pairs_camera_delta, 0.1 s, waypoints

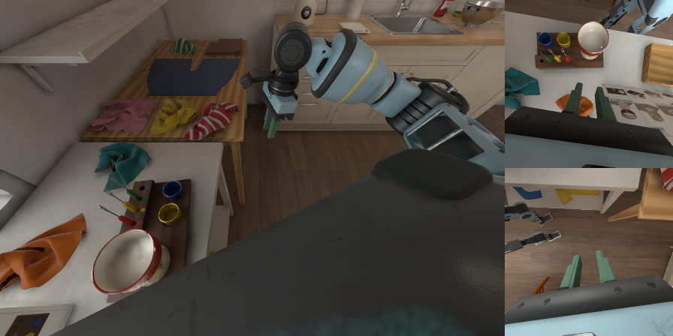R 50 -112 495, -14 61 78, -27 -78 56, 28. L -471 81 223, 45 55 71, -10 82 -57, 25. Base. Head -26 54. Camera 540, 0 -58 -81

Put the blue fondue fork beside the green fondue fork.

R: position x=+0 y=+0 z=-1 rotation rx=+0.0 ry=-0.3 rz=+0.7 | L: position x=-14 y=+27 z=-27 rotation rx=+2.9 ry=-0.4 rz=+12.3 | base forward=+0 left=+0 turn_left=+0.0 | head pan=+1.0 tilt=-0.5
